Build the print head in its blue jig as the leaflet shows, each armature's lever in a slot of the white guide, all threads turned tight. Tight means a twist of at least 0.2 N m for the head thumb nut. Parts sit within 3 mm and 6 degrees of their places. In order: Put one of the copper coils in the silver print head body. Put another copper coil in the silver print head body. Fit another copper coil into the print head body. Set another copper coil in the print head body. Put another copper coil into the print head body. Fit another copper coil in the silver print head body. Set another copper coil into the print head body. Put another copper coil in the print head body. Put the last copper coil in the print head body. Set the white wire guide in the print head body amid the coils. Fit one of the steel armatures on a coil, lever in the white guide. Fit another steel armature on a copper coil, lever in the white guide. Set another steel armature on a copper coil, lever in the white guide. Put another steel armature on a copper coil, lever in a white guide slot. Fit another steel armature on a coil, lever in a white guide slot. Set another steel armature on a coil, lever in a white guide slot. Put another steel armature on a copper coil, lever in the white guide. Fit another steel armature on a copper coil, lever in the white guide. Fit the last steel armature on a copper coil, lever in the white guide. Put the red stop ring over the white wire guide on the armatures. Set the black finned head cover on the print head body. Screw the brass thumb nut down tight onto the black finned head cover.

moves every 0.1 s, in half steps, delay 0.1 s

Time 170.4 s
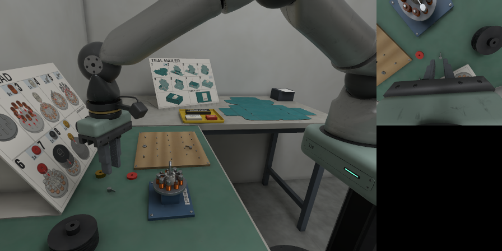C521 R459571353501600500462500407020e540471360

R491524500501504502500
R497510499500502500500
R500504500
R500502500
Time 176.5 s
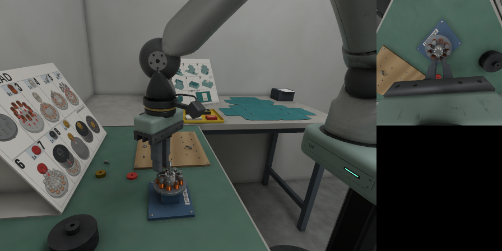C521 R488566352500600499449500414015e557450356

R520480570500498500500
R526492587500496500500
R530502592500496500500
R529508594500496500500
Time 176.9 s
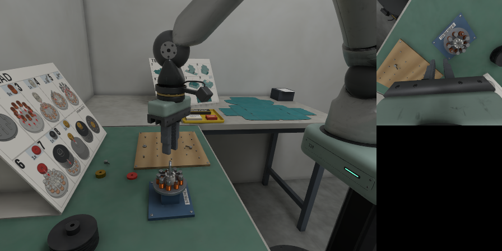C521 R493563368500600499451499413020e560444363

R529512594500496500500
R529516594502494499500
R528518593
R527522591500496500500
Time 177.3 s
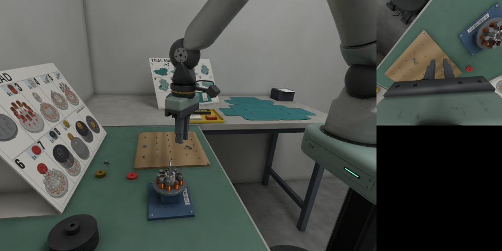C521 R499566389500600500454500411020e561442374

R526524587500496500500
R522526573500496500500
R517526554
R510522533
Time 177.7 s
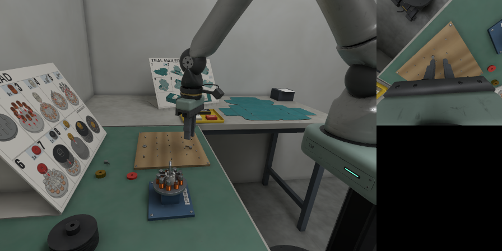C521 R505571406500600499457499410020e559442385

R505516515
R502510504
R501504502
hold
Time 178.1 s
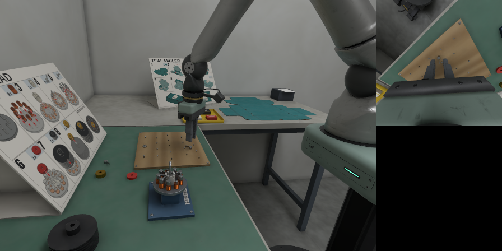C521 R506574410500600499457499410020e557444388

hold
hold
R500510500
R500520500500502500500
R500528500500504500500
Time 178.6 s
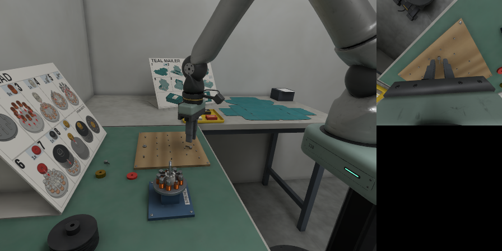C521 R506576410500600499457499410020e556444388

R500530500500504500500
R500522500
R500514500
R500506500
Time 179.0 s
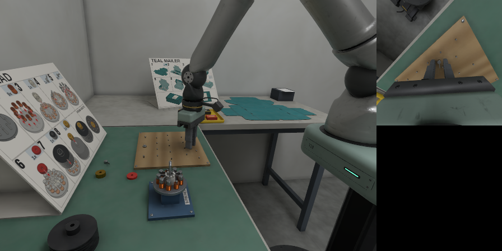C521 R506581410500600499455500411020e553448389

hold
hold
R500500500500500500488
hold
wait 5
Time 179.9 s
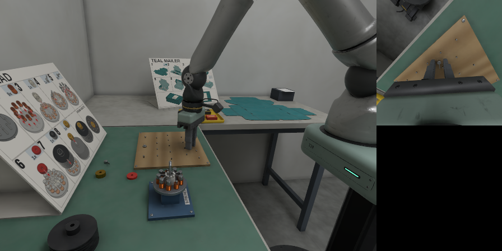C521 R506582410500600499455499411018e552448389

R500500500500500500497
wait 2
R501484497
R500468491500502500500
R499454463500506500500
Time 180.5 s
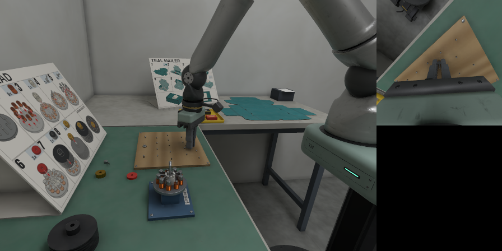C521 R506580409500600499455499411009e553447388

R498448433500510500500
R497448414500514500500e539474435
R497452409502516499500e537480435
R497458405502516499500e534482443
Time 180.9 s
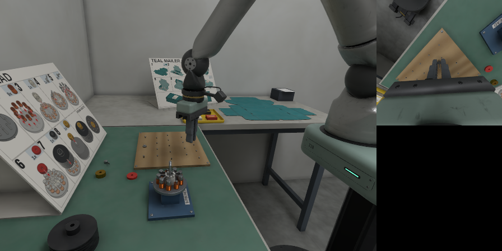C521 R506570397500600499448499414009e560441378

R496460403500516500500e532486449
R494464402498516501500
R494470402499516498500
R491474401499516498500
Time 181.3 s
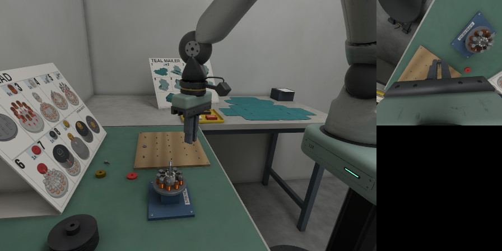C521 R505561375500600500438500422009e568438367

R487480398500518500500
R486494399500520500500
R483512407500518500500
R479534437500514500500
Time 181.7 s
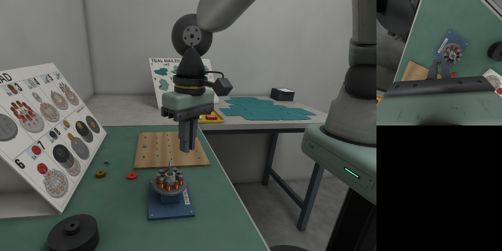C521 R502556353500600500427500431009e571439356

R479546468498510501500
R484538489
R492524501
R497512503
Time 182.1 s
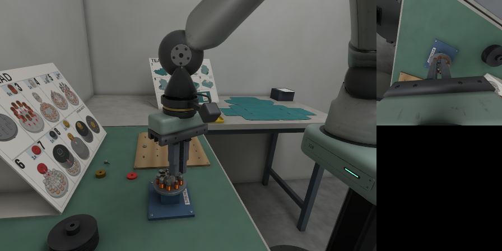C521 R498564343500600500422500437009e566446350

R499506503
hold
hold
hold
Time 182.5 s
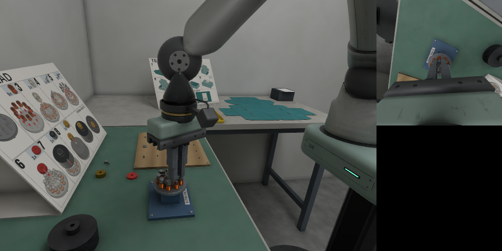C521 R497566344500600499423500437009e564447350

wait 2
R500502500
R500506500
R500508500
R500506500
R500504500
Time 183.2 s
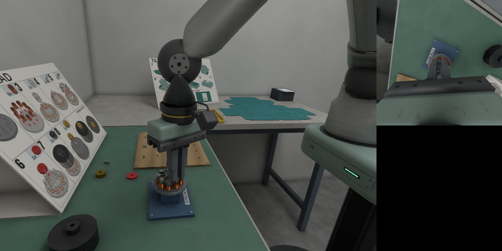C521 R497567344500600499423500437009e564447350

R500504500
hold
hold
hold
R500500500500500500506
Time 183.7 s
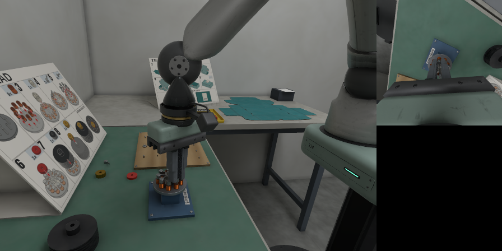C521 R497568344500600499423500437009e564448349

hold
hold
hold
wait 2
R500484500
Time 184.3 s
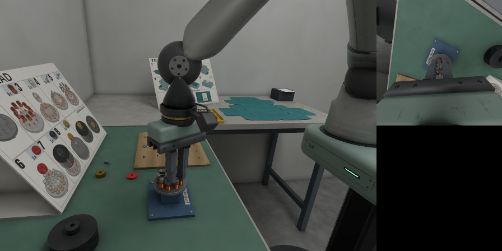C521 R497568344500600499423500437015e564448349

R497466503500500500505
R481446515500498500500
R460438529500496500500
R439454545500494500500
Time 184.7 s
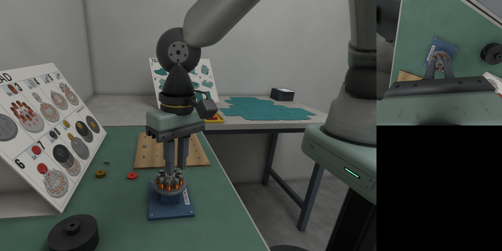C521 R496561345500600499423500436020e566445351

R425482558500490500500
R418504561500490500500
R418514561500490500500
R419524560500492500500
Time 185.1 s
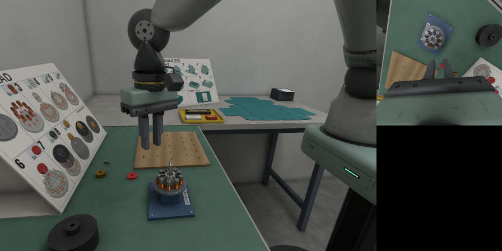C521 R480555357500600499427500431020e557449357

R419530560500492500500
R422534557500490500500
R422540557501490502500
R424544556501492502500
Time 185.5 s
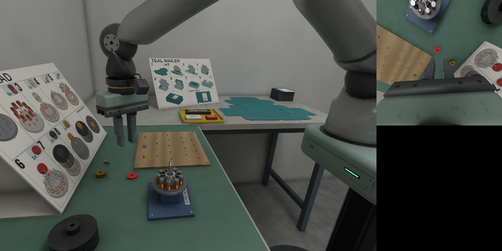C521 R462561370501600500432500426020e543463365

R430546553498492501500
R443544543498494501500
R454540534501496502500
R471528519501496502500
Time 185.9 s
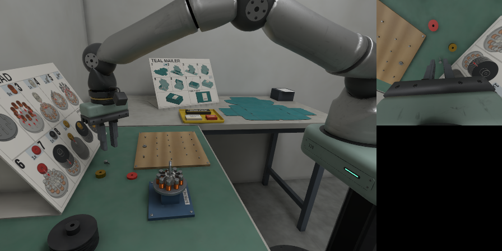C521 R447571382501600499437500423020e531482374

R487520510
R495510504
R497506499
hold
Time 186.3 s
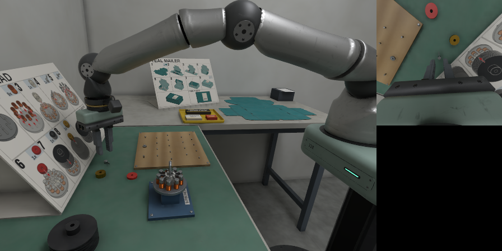C521 R443576385500600500438500421020e529490377

hold
hold
R500508500
R500518500
R499528498
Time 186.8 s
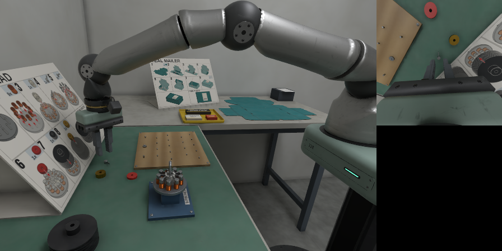C521 R443577385500600500438500421020e528490377

R499530498
R500524500
R500514500
R500506500
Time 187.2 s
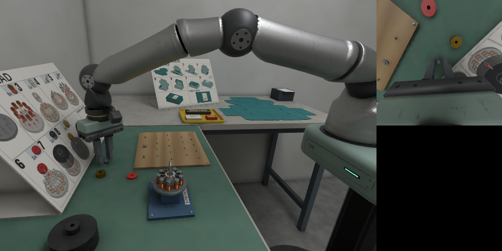C521 R443583384500600500438500421020e528494377

hold
R500500500500500500487
hold
hold
